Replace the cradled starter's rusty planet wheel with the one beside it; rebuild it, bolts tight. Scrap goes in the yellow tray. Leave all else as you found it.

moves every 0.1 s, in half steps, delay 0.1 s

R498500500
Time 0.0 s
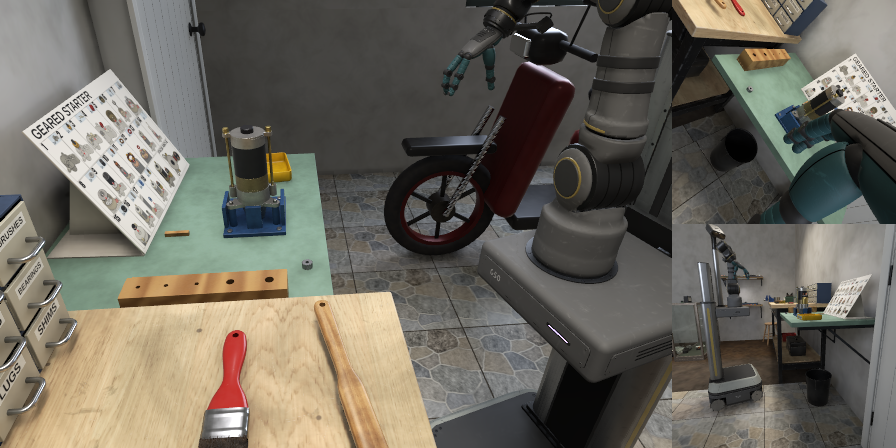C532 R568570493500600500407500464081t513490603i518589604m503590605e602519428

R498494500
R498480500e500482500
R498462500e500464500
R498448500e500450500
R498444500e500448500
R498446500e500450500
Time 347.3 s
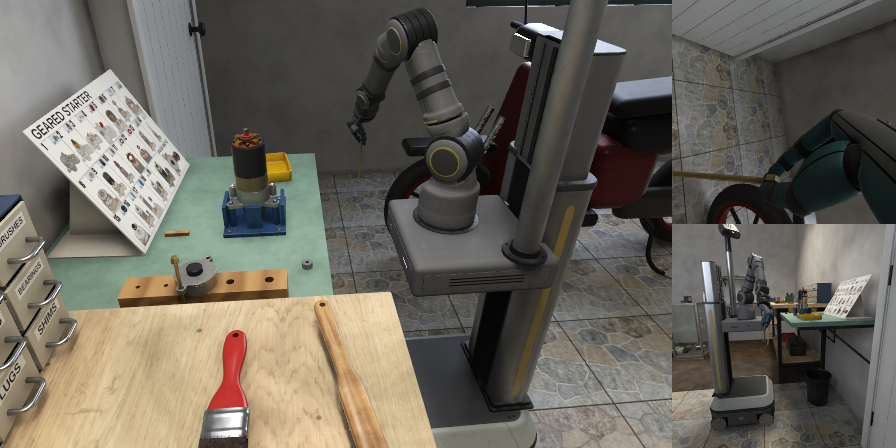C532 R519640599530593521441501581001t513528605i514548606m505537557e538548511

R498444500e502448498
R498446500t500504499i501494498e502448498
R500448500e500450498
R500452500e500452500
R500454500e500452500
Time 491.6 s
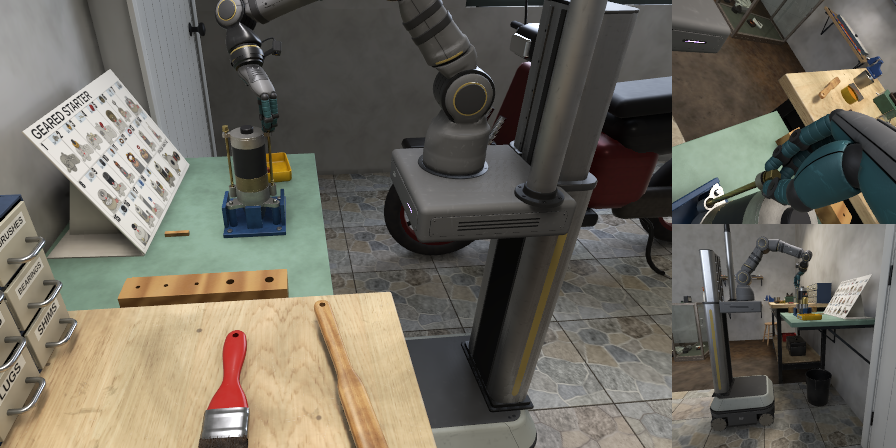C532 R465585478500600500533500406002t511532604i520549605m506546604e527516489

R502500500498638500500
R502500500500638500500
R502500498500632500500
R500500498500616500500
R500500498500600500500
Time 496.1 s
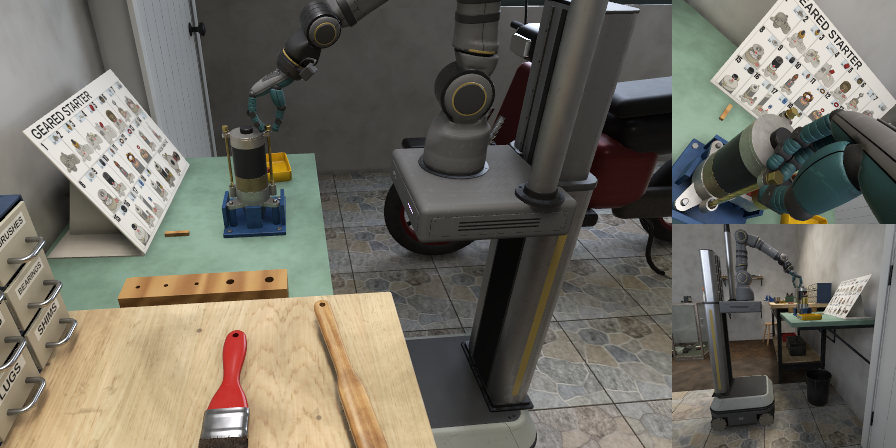C532 R466585478500600500400500507014t512526604i520552605m505552605e562505487

R498500502500420500500
R498500500500414500500
R496500498500408502500
R496500498500394502500i500501500
R496498500500378500500
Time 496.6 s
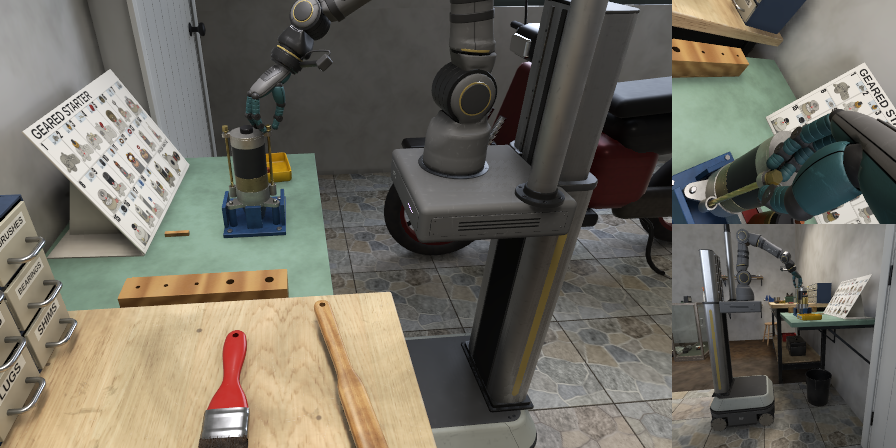C532 R466585478501600500416500446013t513526604i520552605m505551605e557505490

R498498502500366500500i499500500
R498500502500362500500i500499500m500501500
R500502500498360500500
R500500500498362500500i501500500
R502500500500362500500
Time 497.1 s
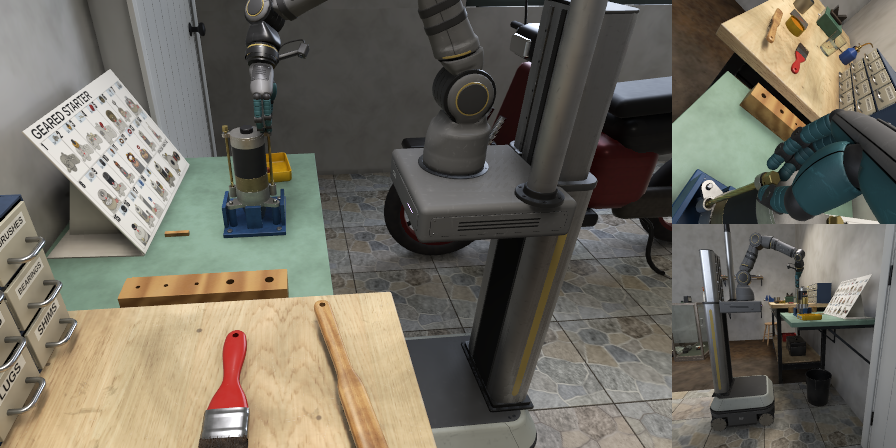C532 R465585478499600501503501400014t513526604i520552605m505552605e534512488

R500500500500362500500
R500500500500362498500
R500498500500368498500
R500498500500408500500
R500498500500454500500
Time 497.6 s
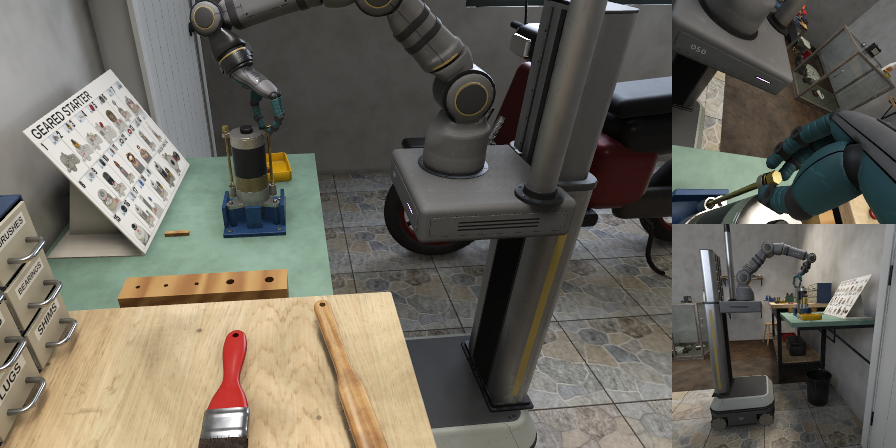C532 R465585478500600500590500456014t513526604i520553605m505553605e517524485

hold
hold
hold
Rt500504500i500495500m500495500
hold
Rt500504500i500495500m500495500
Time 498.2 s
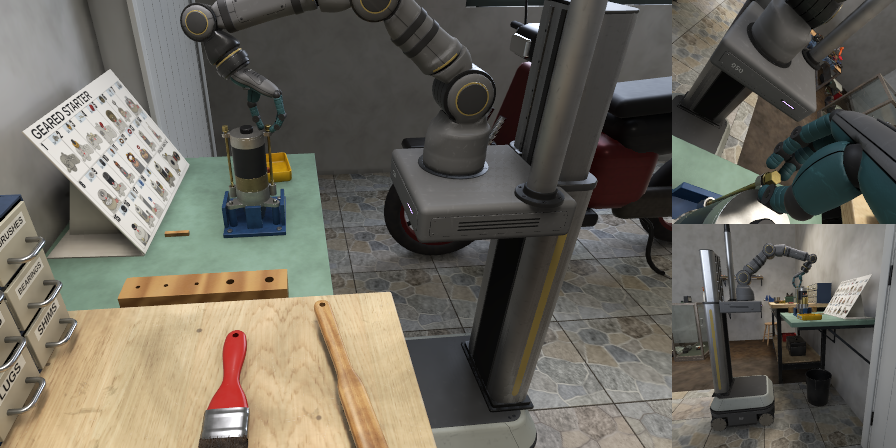C532 R465585478500600500597500475013t513526604i520552605m505552605e516525484

Rt500504500i499494500m500495500
Rt500499500i499494500m500495500
Rt500502499i499498499m500499499
Rt501509497i499496498m500497498
Rt502516495i499495497m500495497
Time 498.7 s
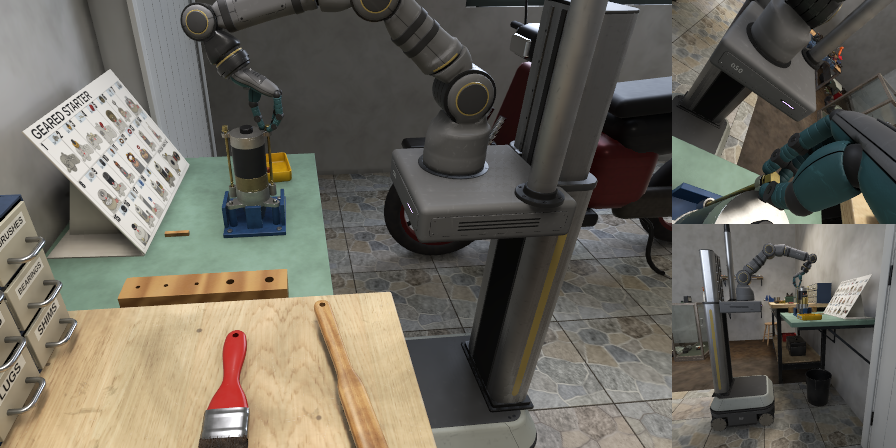C532 R466584478500600500597500475006t513528605i520546606m505546606e516525484

R500500502500522500500t502517494i498493497m500493496
R500500502500568500500i498491496
R500500502500610500500m499493497
R500500502500632500500
R500500502500638500500m499494498
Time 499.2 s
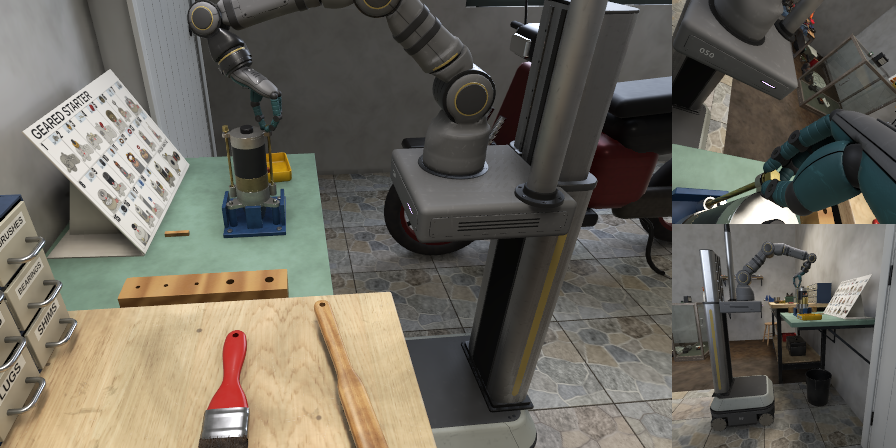C532 R465585478500600500583500444002t512531604i521546605m506545604e518523486

R502498500500640500500
R502498500498640500500t504515495m500498499
R502498500498640500500
R502500500498638500500
R502500500500638500500
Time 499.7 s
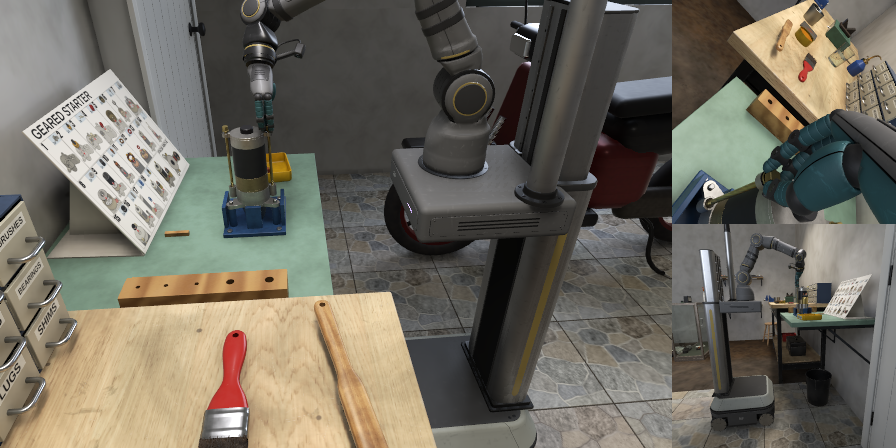C532 R465585478500600500489500401000t511532604i521546605m505543604e537510489

R502500500500632500500
R500500498500616500500
R500500498498600500500
R500500498500588500500t505514494i497490496
R500500498500582502500
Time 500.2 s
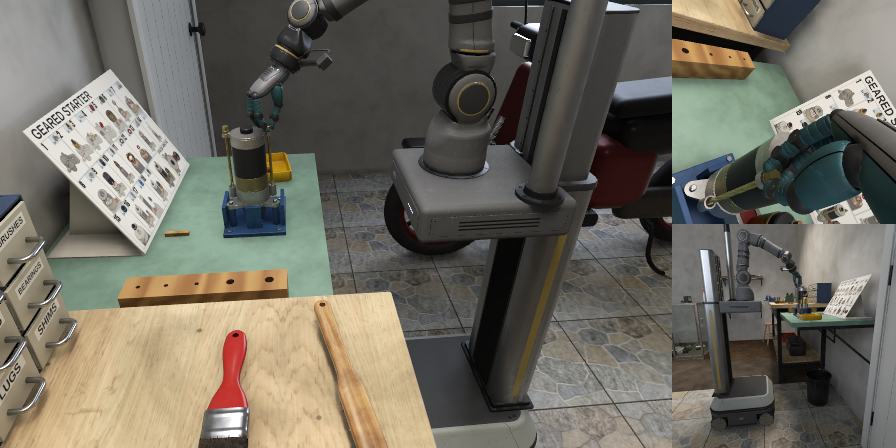C532 R466585478501600500411501453000t511532604i521547605m505543604e558505489

R498500496500578502500
R498500496498576502500
R498500498500578500500
R498500498500586500500
R496500498500594502500
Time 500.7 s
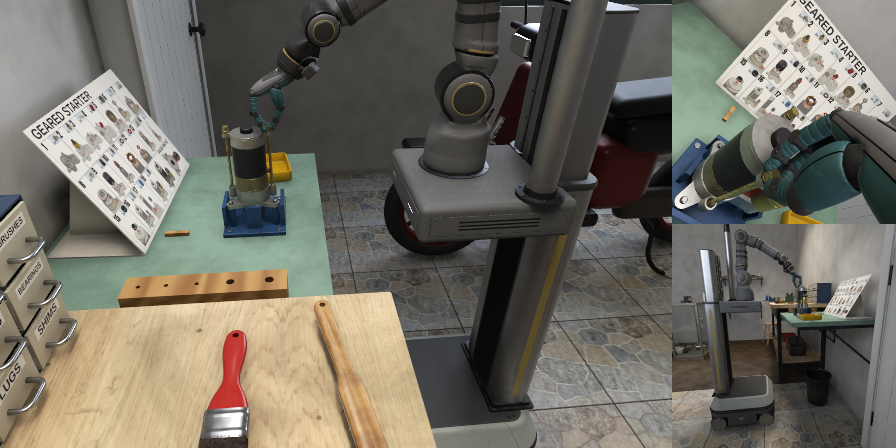C532 R466585478501600500401501514000t511532603i521547605m505544604e562505487

R496500500500606502500
R496500500500622500500
R494500499500634500500
R496500500502638500500
R496500500502638500500t506514495
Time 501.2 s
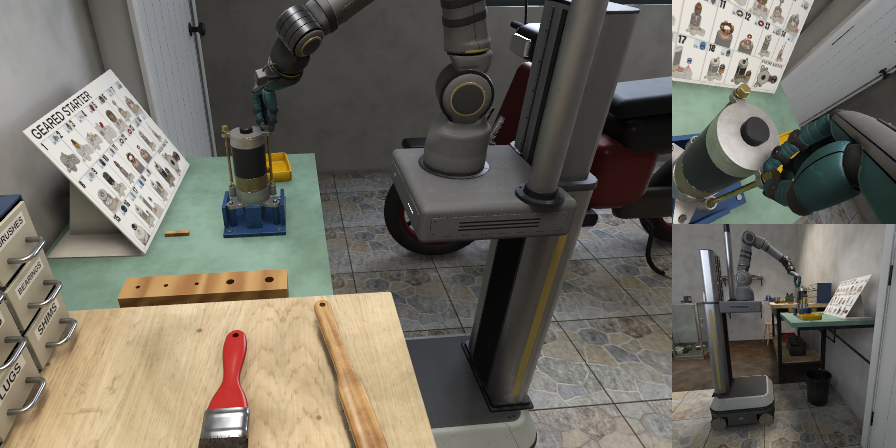C532 R466585478500600499447501585000t511532603i521547605m505543604e548507486

R496500502502638500500
R498500502500640500500i497488496
R498500504500638500500t505513495i497489496m500498499
R498500504500604498500t502506498i499495498m500499499
R498500504500556498500t500500499i500501500m500501500
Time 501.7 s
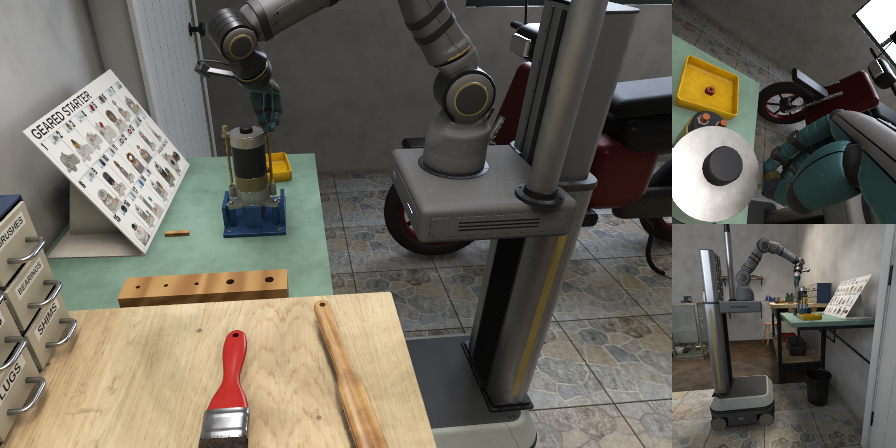C532 R466585478499600500550501586001t512532604i521547606m505543604e525517483

Rt500499500i500502500
Rt500499500i500502500m500502500
Rt501498500i500503500m500503500
Rt501497500i500504500m500505500
Rt501497500
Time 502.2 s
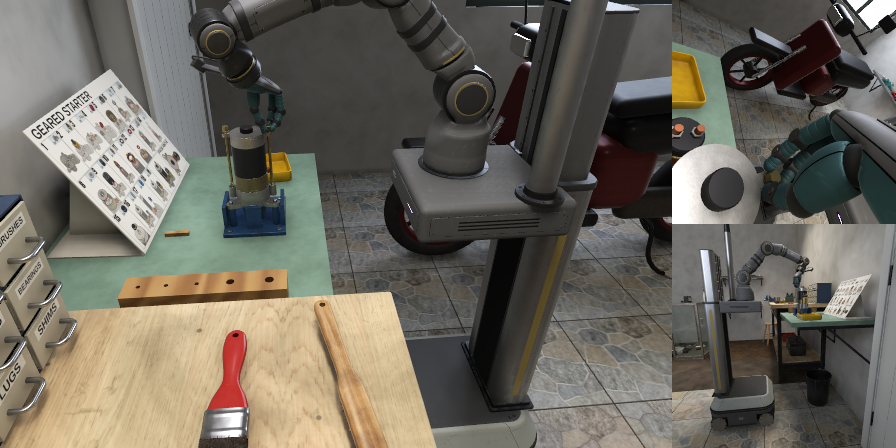C532 R465585478500600500570500572005t511529604i521549606m504545604e521521483

Rt501497500m500504501
Rt500499500
Rt500501500m500501500
R500500500500466500500t500501500m500502500
R500500500500420500500i499500499
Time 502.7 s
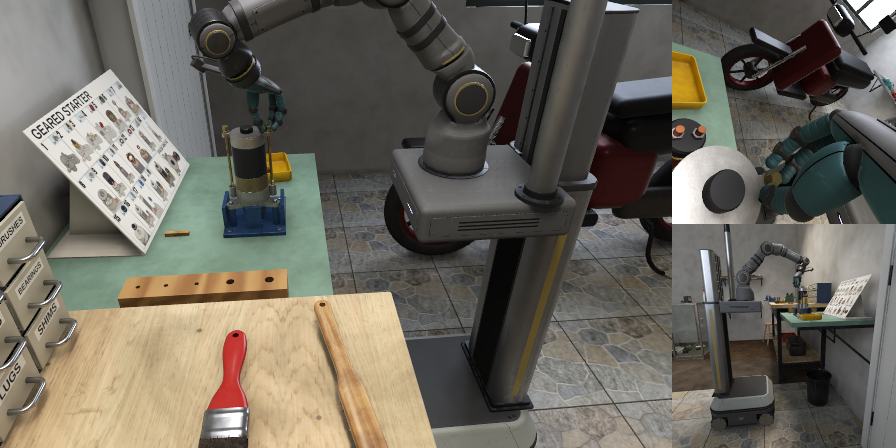C532 R465585478500600500569500572012t512526604i521552606m504550605e521521483

R502498500500380500500i499500500
R502498500500366500500
R500498500500362500500m501501500
R500498500500362500500t500499501
R500498500500362502500
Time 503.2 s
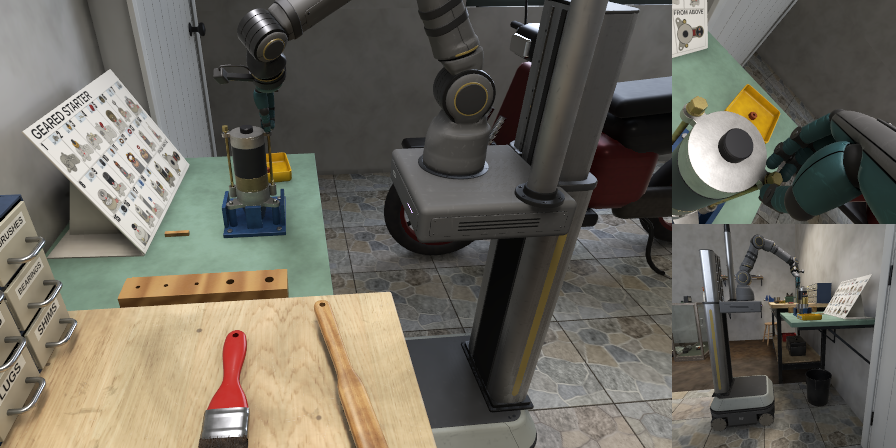C532 R465585478500600499482501598012t512527604i520553606m505552605e536511484

R500498500500362502500m500501501
R496500498500372502500t501500500
R496502500500388500500
R498500500500400500500
R498500500500410500500i500501500
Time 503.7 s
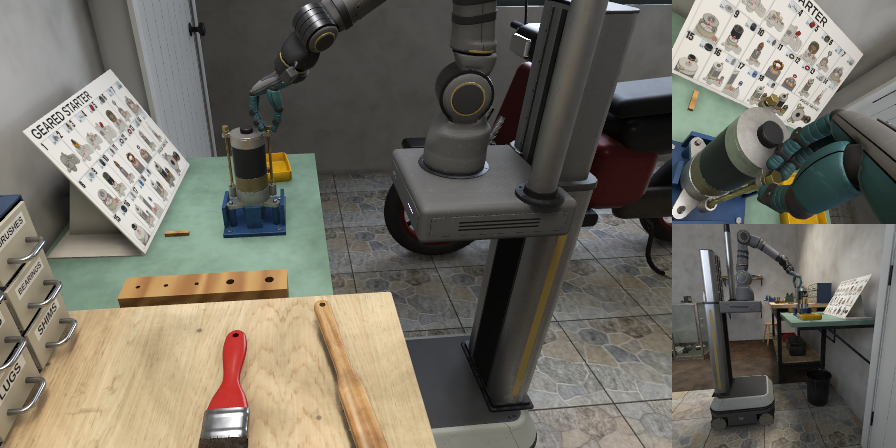C532 R466585478501600500408501538013t513526604i520552605m505553606e559505486

R498500502500418502500
R496500503500424502500
R498500504500424500500
R498500502502420500500
R498500500500414500500
